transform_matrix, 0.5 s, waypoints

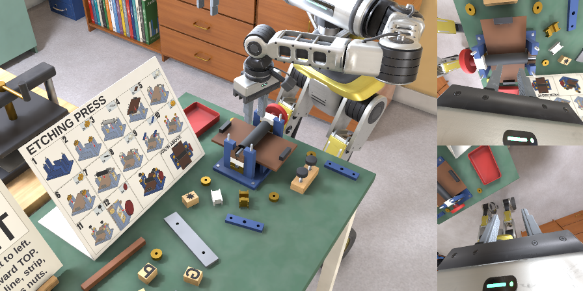R 323 -209 1142, 0 1 -100, -1 -100 -1, 48. L 429 98 1001, 1 0 -100, 100 -5 1, 33. Base. Camera 1111 743 1761, -48 -55 -68, -75 66 0
right matrix: 1.000 -0.007 -0.005 0.323 -0.007 -1.000 0.006 -0.209 -0.005 -0.006 -1.000 1.142; gripper: 0.048
left matrix: 0.049 0.999 0.011 0.429 0.999 -0.049 -0.002 0.098 -0.001 0.011 -1.000 1.001; gripper: 0.033
base: 0.000 0.000 0.000

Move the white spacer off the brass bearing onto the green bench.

right matrix: 1.000 -0.007 -0.003 0.323 -0.007 -1.000 0.006 -0.209 -0.003 -0.006 -1.000 1.142
left matrix: -0.240 0.971 0.000 0.351 0.971 0.240 -0.005 0.077 -0.005 -0.001 -1.000 0.968
